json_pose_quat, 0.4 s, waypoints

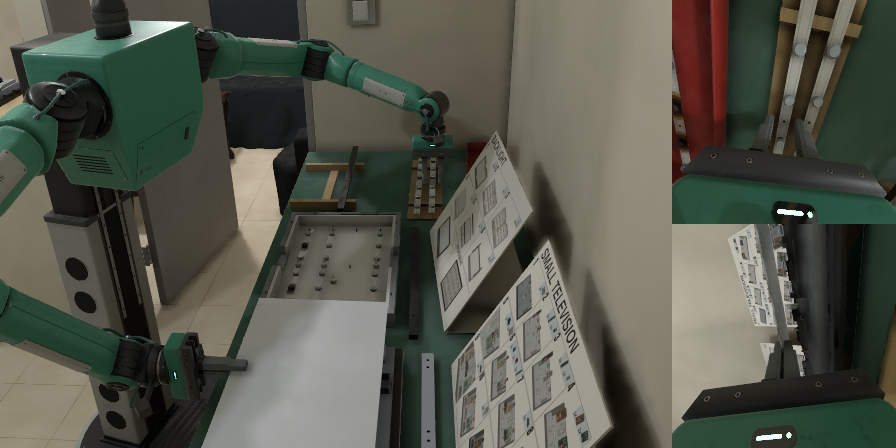R 495 -397 73, 97 25 -1, -1 0 -100, 2. L 603 552 33, 0 0 -100, -98 -22 0, 30. Base. Camera 1009 -1196 814, -33 83 -46, 94 35 -5
{"right": {"position": [0.495, -0.397, 0.073], "rotation": [0.557, -0.561, 0.438, -0.429], "gripper": 0.002}, "left": {"position": [0.603, 0.552, 0.033], "rotation": [0.001, -0.781, 0.625, -0.002], "gripper": 0.030}, "base": [0.000, 0.000, 0.000]}

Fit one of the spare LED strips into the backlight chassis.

{"right": {"position": [0.494, -0.397, 0.074], "rotation": [0.560, -0.558, 0.436, -0.431], "gripper": 0.000}, "left": {"position": [0.603, 0.553, 0.028], "rotation": [0.002, -0.780, 0.625, -0.002], "gripper": 0.000}}
